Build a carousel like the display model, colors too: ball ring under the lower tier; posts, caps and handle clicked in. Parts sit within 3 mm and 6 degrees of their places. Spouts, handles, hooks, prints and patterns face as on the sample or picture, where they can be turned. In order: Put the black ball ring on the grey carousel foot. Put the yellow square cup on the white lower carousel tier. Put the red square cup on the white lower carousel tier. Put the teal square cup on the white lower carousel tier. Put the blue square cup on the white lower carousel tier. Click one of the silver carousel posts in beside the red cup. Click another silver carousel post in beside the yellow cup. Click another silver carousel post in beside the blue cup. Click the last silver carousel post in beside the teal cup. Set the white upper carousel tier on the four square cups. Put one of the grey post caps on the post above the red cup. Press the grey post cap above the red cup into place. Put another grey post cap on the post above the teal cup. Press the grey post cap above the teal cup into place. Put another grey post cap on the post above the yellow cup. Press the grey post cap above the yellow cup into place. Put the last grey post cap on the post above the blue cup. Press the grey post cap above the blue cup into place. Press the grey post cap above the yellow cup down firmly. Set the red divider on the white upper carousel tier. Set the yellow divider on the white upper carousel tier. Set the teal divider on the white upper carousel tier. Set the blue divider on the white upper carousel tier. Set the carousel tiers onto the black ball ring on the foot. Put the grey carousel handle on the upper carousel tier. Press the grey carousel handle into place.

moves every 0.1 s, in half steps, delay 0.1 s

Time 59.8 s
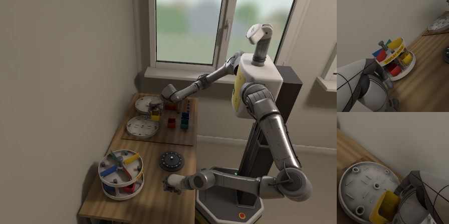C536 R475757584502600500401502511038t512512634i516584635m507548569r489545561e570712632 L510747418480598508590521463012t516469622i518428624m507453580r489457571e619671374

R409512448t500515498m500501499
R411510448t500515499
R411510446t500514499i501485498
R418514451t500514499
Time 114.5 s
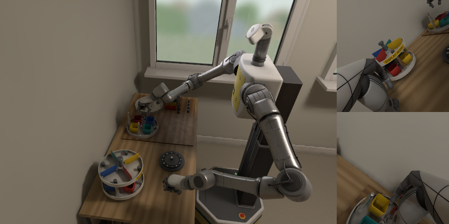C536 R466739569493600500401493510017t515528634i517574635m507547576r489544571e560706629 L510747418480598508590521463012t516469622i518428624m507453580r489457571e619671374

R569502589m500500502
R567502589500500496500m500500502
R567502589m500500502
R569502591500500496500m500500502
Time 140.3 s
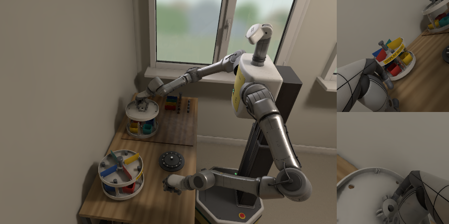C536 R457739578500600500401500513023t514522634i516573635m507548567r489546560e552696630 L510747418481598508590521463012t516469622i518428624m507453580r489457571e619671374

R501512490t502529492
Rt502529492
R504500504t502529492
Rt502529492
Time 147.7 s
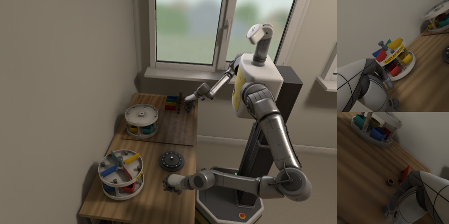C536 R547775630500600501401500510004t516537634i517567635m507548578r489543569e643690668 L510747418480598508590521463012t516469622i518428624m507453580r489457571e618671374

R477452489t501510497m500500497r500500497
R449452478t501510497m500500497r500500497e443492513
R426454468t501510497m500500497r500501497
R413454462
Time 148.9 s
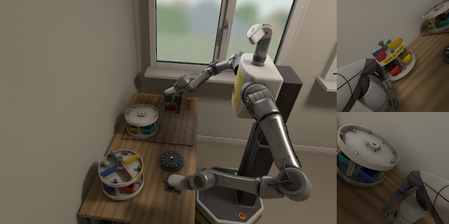C536 R500746610501600501401501510005t516537634i517567635m507549568r489546561e592695662 L510747418480598507590521463012t516469622i518428624m507453580r489457571e619671374

R411456460
R411458460
R409472458e412492450
R407486459e413494442
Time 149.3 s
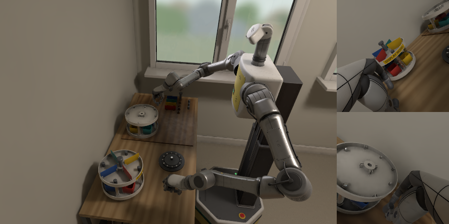C536 R480738601501600501401501510005t516537634i517567635m507549568r489546561e573694652 L510747418480598507590521463012t516469622i518428624m507453580r489457571e619671374

R402492457e416496435
R402496457e419494429
R403496459e423488426
R404496457e426484422
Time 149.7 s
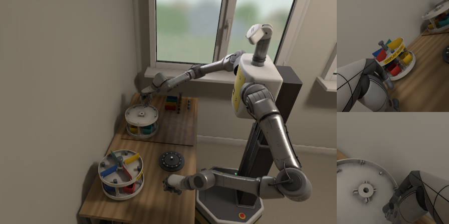C536 R459737591501600501401501510005t516537634i517567635m507549568r489546561e555692638 L510747418481598507590521463012t516469622i518428624m507453580r489457571e619671374

R405496459e428480416
R405496461e431476411
R419502465e444478416
R441510475500502504500e460484430
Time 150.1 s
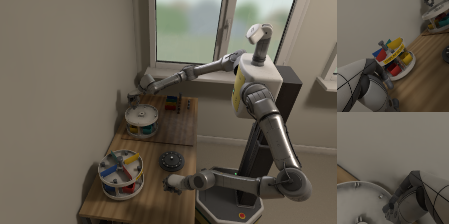C536 R438736582502600501401501510005t516537634i517567635m507549568r489546561e540687620 L510747418481598508590521463012t516469622i518428624m507453580r489457571e619671374

R468514488
R492516499
R503512506
hold
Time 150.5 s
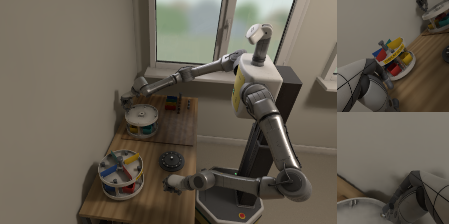C536 R432739579501600501401501511005t516537634i517567635m507549568r489546561e538687615 L510747418480598508590521463012t516469622i518428624m507453580r489457571e619671374

hold
hold
R504502502
R507506505
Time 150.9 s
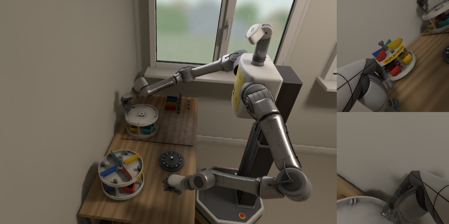C536 R432740580500600501401500511005t516537634i517567635m507549568r489546561e538687615 L510747418480598508590521463012t516469622i518428624m507453580r489457571e619671374

R507510505
R504512504
R502512502
R502508502
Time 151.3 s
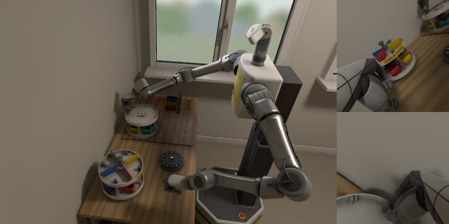C536 R432743580500600501401500511005t516537634i517567635m507549568r489546561e539688615 L511747418480598508590521463012t516469622i518428624m507453580r489457571e619671374

R502504502
hold
hold
Rt502507498i501493498r500501500
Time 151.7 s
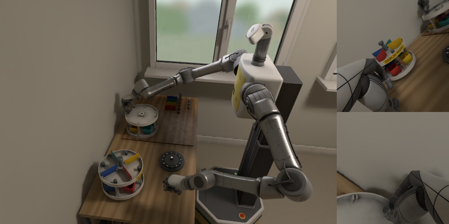C536 R432743580500600501401500511005t516537634i517567635m507549568r489546561e539689614 L511747418480598508590521463012t516469622i518428624m507453580r489457571e619671374

R502498502t500502499i500498499r500501500
Rt500499500i500501500r500499500
Rr500499500
Ri500501500
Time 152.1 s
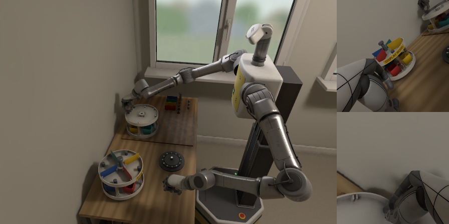C536 R432743580500600501401500511007t516535634i517567635m507549568r489546561e539689614 L510747418480598508590521463012t516469622i518428624m507453580r489457571e619671374

R502496502t500500499i500502500
R502482502t500499499i500503500
R504470502t500499500
R520480500498500500500m500500501r500500501
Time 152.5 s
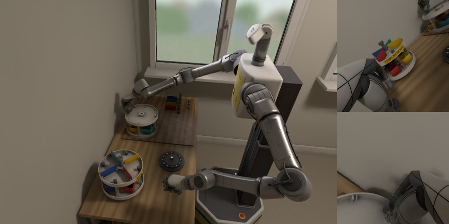C536 R432741580500600501401500511009t516534633i517570635m507549568r489546561e539688615 L510747418481598508590521463012t516469622i518428624m507453580r489457571e619671374

R534496498t499497501m500499505r500499505
R528504501i499500500m500498508r500499506
Rm500498508r500499506
Ri499500501m500500506r500499506
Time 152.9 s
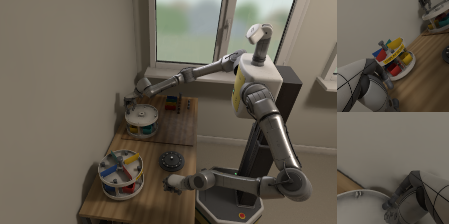C536 R437740580500600500401500511011t515532634i517571635m507547574r489544566e542690619 L511747418480598508590521463012t516469622i518428624m507453580r489457571e619671374

Rt500499500m500500502
R502500502m499500502
R504510504m499500502r500500501
R502522504
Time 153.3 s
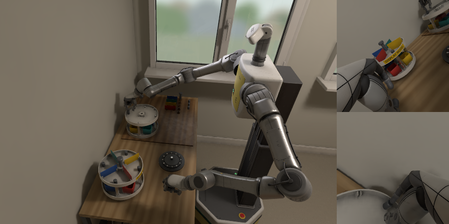C536 R437741579500600500401500511012t515531634i516571636m507546578r489544571e542690619 L510747418480598508590521463012t516469622i518428624m507453580r489457571e619671374

R503536506
R505550507
R507560509
R507570511
